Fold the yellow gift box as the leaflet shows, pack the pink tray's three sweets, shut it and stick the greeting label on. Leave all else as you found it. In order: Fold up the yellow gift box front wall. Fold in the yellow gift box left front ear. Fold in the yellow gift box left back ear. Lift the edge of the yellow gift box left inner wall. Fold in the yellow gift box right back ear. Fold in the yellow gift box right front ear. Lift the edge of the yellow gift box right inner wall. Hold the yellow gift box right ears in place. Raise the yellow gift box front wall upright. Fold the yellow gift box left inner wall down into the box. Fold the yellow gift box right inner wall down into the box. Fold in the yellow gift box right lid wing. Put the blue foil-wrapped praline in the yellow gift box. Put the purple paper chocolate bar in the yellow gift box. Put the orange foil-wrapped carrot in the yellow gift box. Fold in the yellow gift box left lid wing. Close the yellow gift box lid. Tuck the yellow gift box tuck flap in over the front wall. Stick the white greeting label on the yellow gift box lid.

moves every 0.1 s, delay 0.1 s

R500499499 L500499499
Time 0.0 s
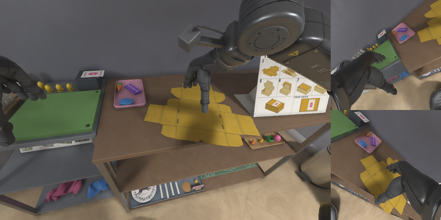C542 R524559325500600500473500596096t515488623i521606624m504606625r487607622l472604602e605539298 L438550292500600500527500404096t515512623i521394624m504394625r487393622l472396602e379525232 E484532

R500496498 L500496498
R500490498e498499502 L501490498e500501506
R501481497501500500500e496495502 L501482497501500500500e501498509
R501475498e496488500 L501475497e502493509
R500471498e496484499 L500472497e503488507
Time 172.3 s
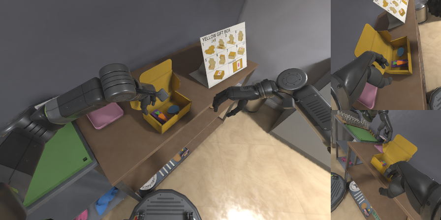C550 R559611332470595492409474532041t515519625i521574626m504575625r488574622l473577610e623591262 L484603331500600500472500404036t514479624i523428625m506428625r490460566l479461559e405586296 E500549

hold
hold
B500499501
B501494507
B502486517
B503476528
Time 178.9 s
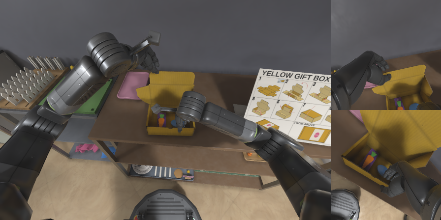C551 R515630325500598482503518598026t515527624i521567625m505568625r488568622l473570609e587604290 L492575357544585530512527405016t515468624i521438625m504437626r488437622l473435609e412587299 E500549

hold
hold
hold
hold
hold
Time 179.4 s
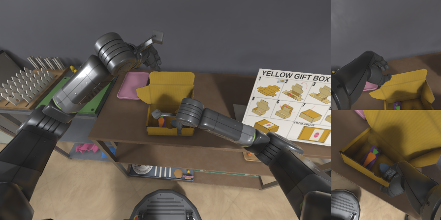C550 R515635325500598482503518598026t515527624i521567625m505568625r488568622l473570609e588606288 L493576360545584531513528405016t515469624i521438625m504437626r488437622l473435609e413587300 E500549

L501499499
L502499499
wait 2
L500498499
hold
Rt500501500i500499500m499499500r500499500l500498500 L500499499
Rt500504500i500496500m499495500r500495500l500495500 L500507498
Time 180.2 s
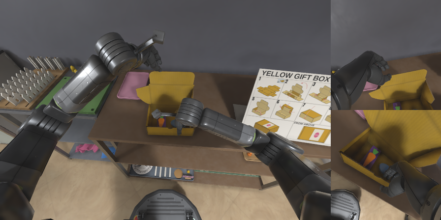C550 R515635325500598482503518598026t515527624i521567625m505568625r488568622l473570609e588606288 L494575360545584531513528405016t515469624i521438625m504437626r488437622l473435609e414587300 E500549

Rm500495500 L500517498501500500500e493510493
Rt500504500i500495500m500495500r500495500l500495500 L499524498e492513490
Rt500503500i500495500m500495500r500495500l500494500 L499526499501500500500e493514489
Rt500503500i500495500m500495500r500495500l500494500 L500525500e495515489
Rt500503500i500495500m500495500r500495500l500494500 L501525501e496514490
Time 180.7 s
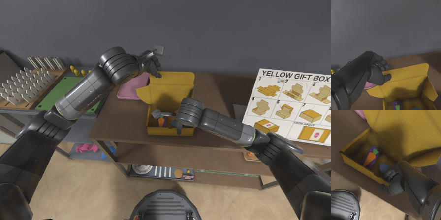C550 R515635325500598482503518598015t515532624i521562625m504561625r488562622l473563610e588606288 L494584360545584532513529405016t515469624i521438625m504437626r488437622l473435609e411592296 E500549

Rt500503500i500495500m500495500r500495500l500494500 L500526501e496514490
Rt500504500i500495500m500495500r500495500l500494500 L500525501e497513491
Ri500495500m500495500r500495500 L500517500e498509493
Rt500504500i500495500m500496500r500495500 L500507499e499504497
Rt500504501m500500499
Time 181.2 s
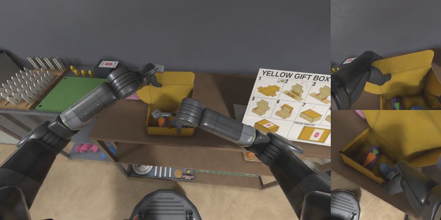C550 R515635325500598482503518598003t515536624i521554626m504554626r488554622l473554610e588606288 L494596360545583532513529405016t515469624i521438625m504437626r488437622l473435609e410598292 E500549

Rt500506498i500496498m500497498r500494500l500496500
R500501499t501516493i499492496m501495497r500498499
R500503499t503524488i499488494m501493497r500496498
R500505499t503525489r501496498
R500506499i499489495r501497499
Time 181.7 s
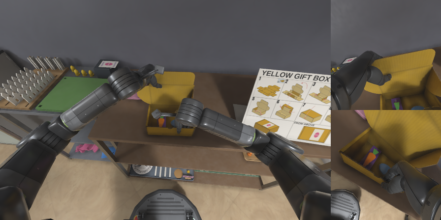C550 R515635326500598482503518598000t515538624i521551625m504551624r487550622l473550610e588606288 L494596360545583532513529405016t515469624i521438625m504437626r488437622l473435609e410598292 E500549

R500506499
Rt503525489i499490496m500496499 L500500501501500500500
L500499504506499499500
L500499508512497499500
L500499510515497499500
